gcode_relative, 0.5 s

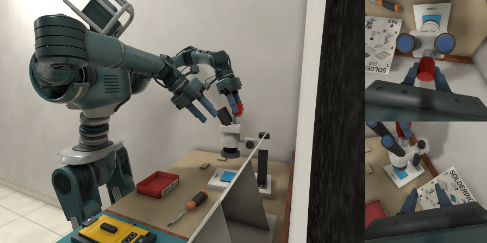R 492 -74 306, 62 27 -73, 75 -48 45, 44. L 572 102 307, 39 -14 -91, 32 95 -1, 38. Base. Camera 631 -758 418, -31 93 -18, 95 31 -2

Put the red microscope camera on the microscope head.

T2 G91 G1 X0.2 Y-0.1 Z-8.6 A0.0 B0.0 C0.0 S0.0
